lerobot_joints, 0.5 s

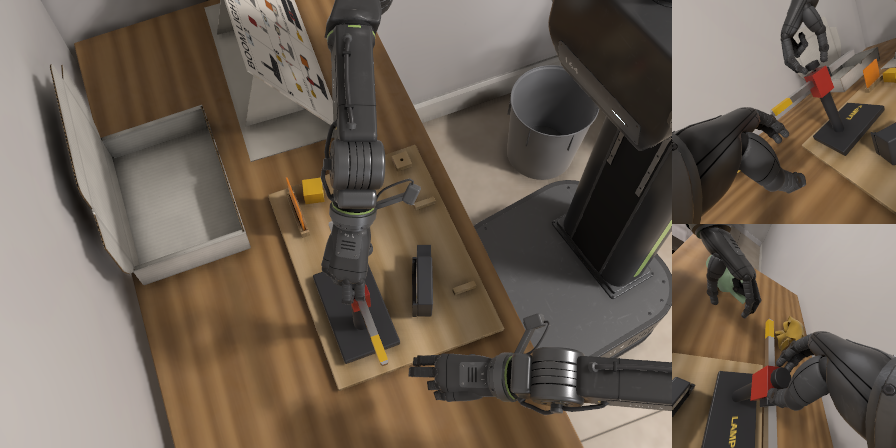R joints 101 15 -106 80 92 -45 19, 583 53 211, -2 -2 -100, 66 75 -3, 30, tips 12 18 104, 20 61 105, 5 61 105, -9 35 50, -18 34 45. L joints 64 69 -79 107 84 -23 8, 542 214 149, 15 -36 -92, -84 45 -31, 52, tips 13 -7 104, 20 -71 105, 5 -72 105, -9 -34 55, -18 -33 50. Torso joints 714. Base. Camera 769 477 1289, -17 -43 -89, -87 49 -7
{"right_j1.pos": 100.8, "right_j2.pos": 15.4, "right_j3.pos": -106.3, "right_j4.pos": 80.2, "right_j5.pos": 91.7, "right_j6.pos": -44.7, "right_j7.pos": 18.7, "right_grip.pos": 37, "right_thumb_x.pos": 11.8, "right_thumb_y.pos": 18.3, "right_thumb_z.pos": 104.3, "right_index_x.pos": 20.4, "right_index_y.pos": 60.8, "right_index_z.pos": 105.1, "right_middle_x.pos": 5.0, "right_middle_y.pos": 60.7, "right_middle_z.pos": 104.5, "right_ring_x.pos": -8.6, "right_ring_y.pos": 34.8, "right_ring_z.pos": 49.7, "right_little_x.pos": -18.4, "right_little_y.pos": 33.8, "right_little_z.pos": 45.0, "left_j1.pos": 63.7, "left_j2.pos": 68.6, "left_j3.pos": -78.8, "left_j4.pos": 106.8, "left_j5.pos": 83.7, "left_j6.pos": -23.4, "left_j7.pos": 8.0, "left_grip.pos": 64, "left_thumb_x.pos": 12.6, "left_thumb_y.pos": -7.3, "left_thumb_z.pos": 104.3, "left_index_x.pos": 20.0, "left_index_y.pos": -71.4, "left_index_z.pos": 105.3, "left_middle_x.pos": 5.1, "left_middle_y.pos": -71.7, "left_middle_z.pos": 105.3, "left_ring_x.pos": -8.5, "left_ring_y.pos": -34.3, "left_ring_z.pos": 55.0, "left_little_x.pos": -18.0, "left_little_y.pos": -32.9, "left_little_z.pos": 50.1, "t1.pos": 713.8, "forward.pos": 0.0, "left.pos": 0.0, "turn_left.pos": 0.0}

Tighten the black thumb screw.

{"right_j1.pos": 87.8, "right_j2.pos": 3.8, "right_j3.pos": -85.0, "right_j4.pos": 43.7, "right_j5.pos": 118.9, "right_j6.pos": -77.0, "right_j7.pos": -68.7, "right_grip.pos": 28, "right_thumb_x.pos": 12.5, "right_thumb_y.pos": 24.3, "right_thumb_z.pos": 103.3, "right_index_x.pos": 19.9, "right_index_y.pos": 57.8, "right_index_z.pos": 105.1, "right_middle_x.pos": 5.0, "right_middle_y.pos": 56.1, "right_middle_z.pos": 105.0, "right_ring_x.pos": -8.6, "right_ring_y.pos": 33.8, "right_ring_z.pos": 55.4, "right_little_x.pos": -17.3, "right_little_y.pos": 32.9, "right_little_z.pos": 49.9, "left_j1.pos": 63.7, "left_j2.pos": 68.6, "left_j3.pos": -78.8, "left_j4.pos": 106.9, "left_j5.pos": 83.5, "left_j6.pos": -23.4, "left_j7.pos": 8.1, "left_grip.pos": 64, "left_thumb_x.pos": 12.6, "left_thumb_y.pos": -7.1, "left_thumb_z.pos": 104.2, "left_index_x.pos": 20.0, "left_index_y.pos": -71.5, "left_index_z.pos": 105.3, "left_middle_x.pos": 5.1, "left_middle_y.pos": -71.9, "left_middle_z.pos": 105.3, "left_ring_x.pos": -8.6, "left_ring_y.pos": -34.3, "left_ring_z.pos": 54.7, "left_little_x.pos": -17.4, "left_little_y.pos": -32.9, "left_little_z.pos": 49.4, "t1.pos": 713.9, "forward.pos": 0.0, "left.pos": 0.0, "turn_left.pos": 0.0}
